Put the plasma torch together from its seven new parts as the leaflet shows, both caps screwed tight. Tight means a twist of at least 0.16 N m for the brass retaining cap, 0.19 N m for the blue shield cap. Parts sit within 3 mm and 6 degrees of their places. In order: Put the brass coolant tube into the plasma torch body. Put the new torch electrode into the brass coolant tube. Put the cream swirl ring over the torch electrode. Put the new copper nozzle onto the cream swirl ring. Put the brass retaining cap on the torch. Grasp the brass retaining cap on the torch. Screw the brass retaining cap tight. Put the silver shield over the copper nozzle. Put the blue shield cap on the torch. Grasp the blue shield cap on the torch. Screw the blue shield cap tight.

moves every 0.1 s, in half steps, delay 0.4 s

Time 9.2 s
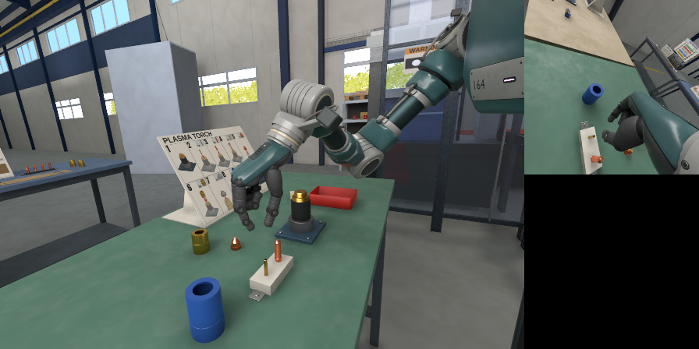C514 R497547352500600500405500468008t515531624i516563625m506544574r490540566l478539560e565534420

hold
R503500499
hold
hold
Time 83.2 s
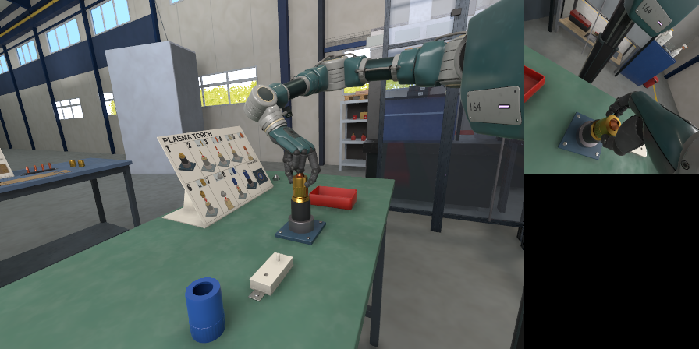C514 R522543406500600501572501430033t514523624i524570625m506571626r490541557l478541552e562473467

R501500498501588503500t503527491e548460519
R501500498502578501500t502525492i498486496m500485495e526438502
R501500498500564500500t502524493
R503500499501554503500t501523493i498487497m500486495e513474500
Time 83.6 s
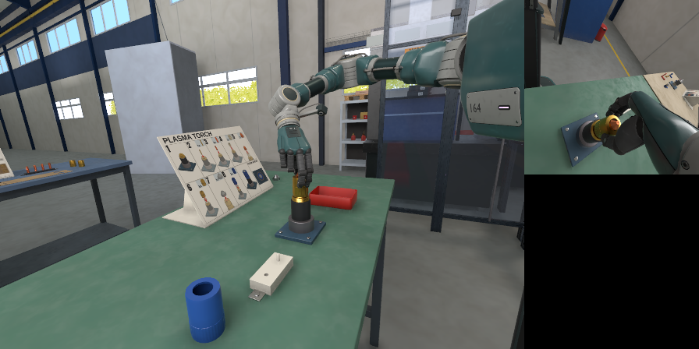C514 R523543406500600500491501400031t515524624i524570625m506571625r490543556l478542551e581469480

R503500499501552503500t501520494i498489497m500488496e514504507
R503500499500556500500t500516496i498491498m500490497e514538513
R503500499500564500500t501518495i498490497m500489496e509554513
R501498498502570501500t501521494i498488497m500487496
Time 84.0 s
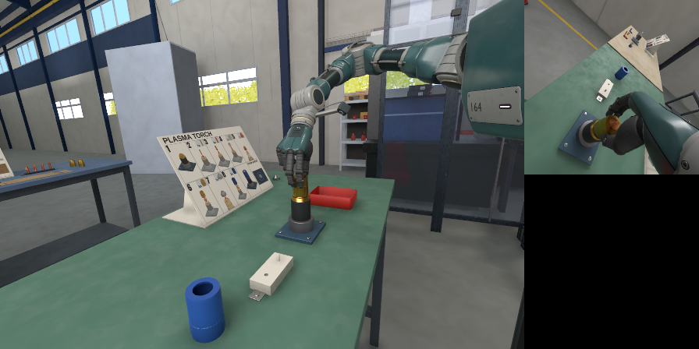C514 R522543405501600500446500416031t515524624i524570625m506571625r490543556l478542551e584460480

R501498498502578501500t501524493i498486497m500485495
R499498497502592501500t502526492i498484496m500484494
R499498497499602502500t501525492i498485496e424518460
R499498497499606502500t501526492
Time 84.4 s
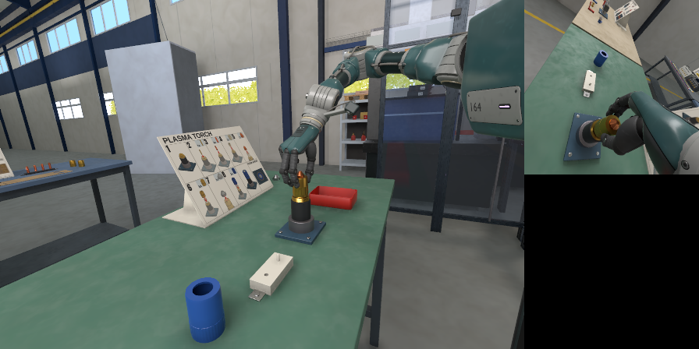C514 R523543405501600500413500451032t515524624i524570625m506572625r490543556l478542551e586467482

R499498497500608500500t501525492m499485495e402508432
R501498498501608498500
R501498498503608499500t502524493i498487497m499486496e420512427
R503500499501608498500e432484425
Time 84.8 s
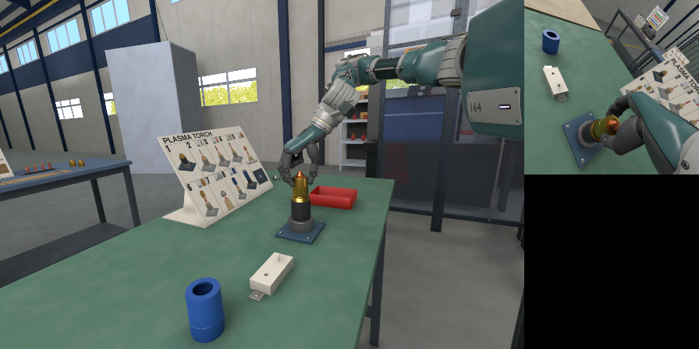C514 R522543405500600500400500507032t515524624i524570625m507571625r490543556l478542551e576471477

R503500499501600498500t502523493i498489497m500487496e447448427
R503500499503580499500t502522494m500488496e462438437
R504500497501560498500t501514497i499493499m500492498e477452455
R504498497500538500500t500502500i500499500m500499500
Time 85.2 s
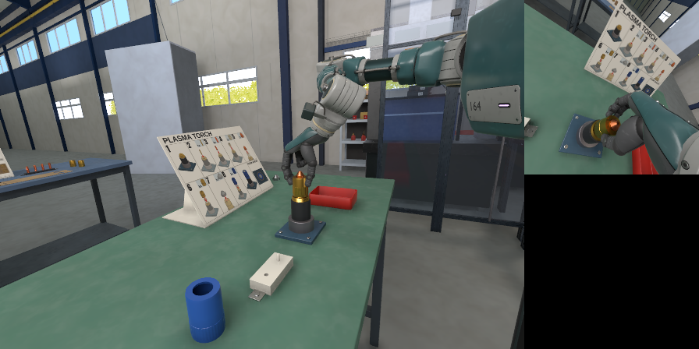C514 R522543405500600499436500577032t515523624i524569625m506571625r490543556l478542551e558474463

R504498497500518500500t500499500i500501500m500501500
R504500497500498500500t500499500i500501500m500501500
R502500496500480500500t500499500i500502500m500502500
R502500496500460500500t500498500i500502500m500502500
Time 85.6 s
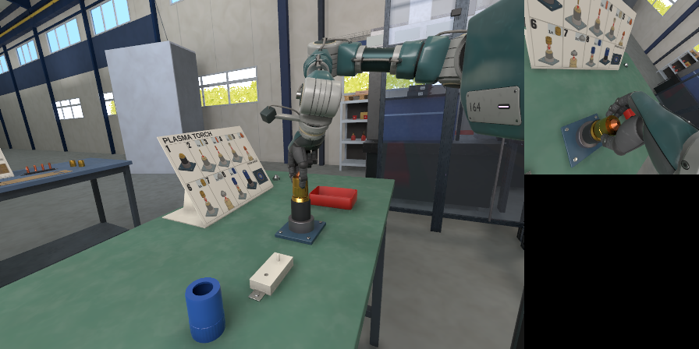C514 R522543405500600500495500600032t515523624i524570626m506571626r490543556l478542551e549462448

R502500496500440500500t499493499i499507499m500507499r500498502l500499501e518482522
R501498498500416500500m500506499r500499504l501497503
R503498499500400500500t500496500i500504500m500503500r500497505l500498505e547474550
R504498497502394501500r500499506l500499503
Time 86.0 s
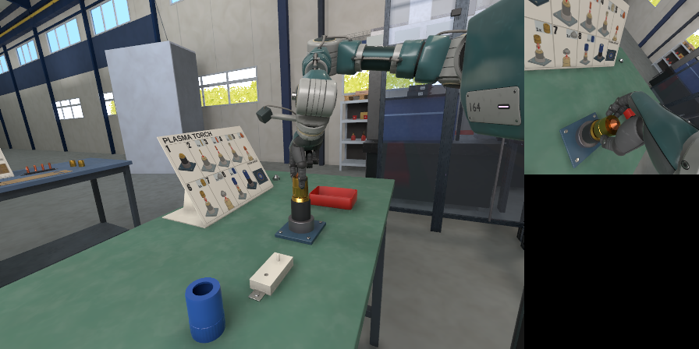C514 R522543405500600500489500599037t515521625i524572626m506574626r490543556l478542551e549462450

R504498497502392501500m500499500r500500504l500500502e573484574
R504498497500392500500r500500504l501500502e591510587
R503498499500392500500r500500502
R504498502499392502500r500500502
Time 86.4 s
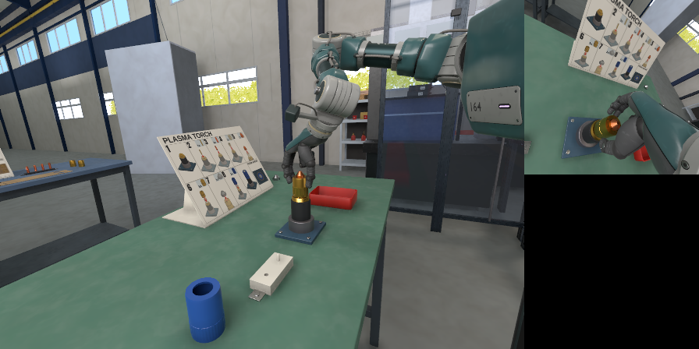C514 R522543405500600500440500580049t514515624i523578625m506579625r490541560l479539554e555458456

R503498499499398502500l500500502e579488543
R502498496500416500500r500500501
R500498496498432499500l500500502
R501500498498440499500
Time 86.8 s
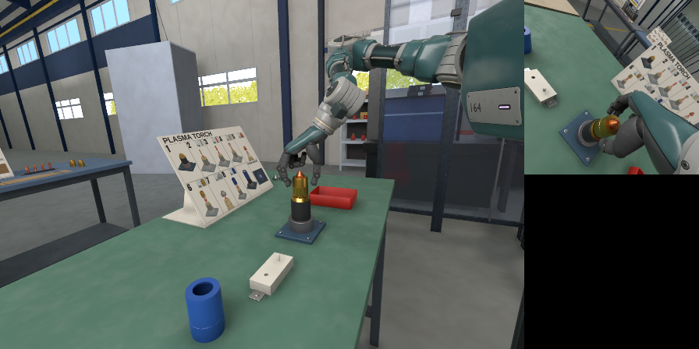C514 R522543405501600501401501512048t515515624i524578626m506578625r490540565l479539557e572458472

R499500502500448500500e497458483
R500498500500458500500e497484492
R500498500500462500500e505516509
R501498498499462502500
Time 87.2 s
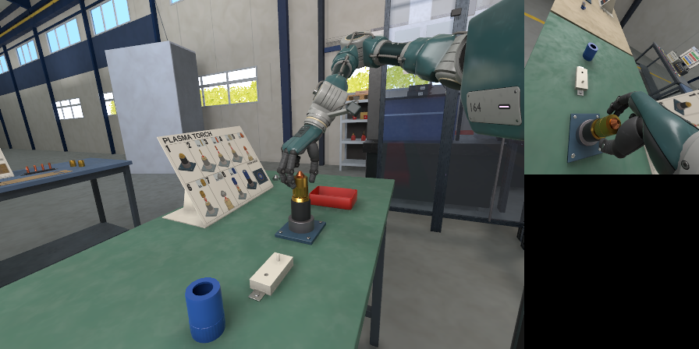C514 R523543405501600501417501445048t515515624i524578626m506578625r490540566l479539559e582450475

R504500497500462500500e514568531
R504500497500460500500e510578529
R502500496500442500500e498592521
R501500498500424500500e486590511
